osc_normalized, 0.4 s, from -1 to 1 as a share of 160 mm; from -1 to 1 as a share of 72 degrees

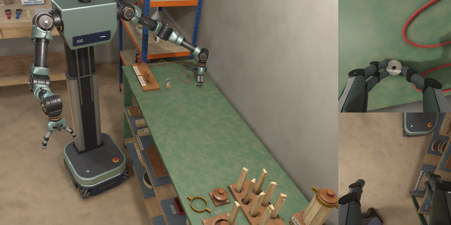R 529 -364 142, 0 0 -100, 0 100 0, 126, tips 0 -75 146, 12 74 147, -12 74 147. L 295 732 21, 0 0 -100, -84 54 0, 26, tips 0 22 145, 12 -22 146, -12 -19 146. Base. Camera 1684 -614 1246, -61 49 -62, 56 82 9

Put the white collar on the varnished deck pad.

[-0.002, 0.001, 0.001, 0.000, 0.000, 0.000, -1.00, 0.000, 0.000, 0.000, 0.000, 0.000, 0.000, 0.000, 0.000, 0.000, 0.114, -0.285, 0.237, 0.001, -0.004, 0.177, 0.83, 0.000, 0.000, 0.000, 0.000, 0.000, 0.000, 0.000, 0.006, 0.004, 0.000, 0.000, 0.000]
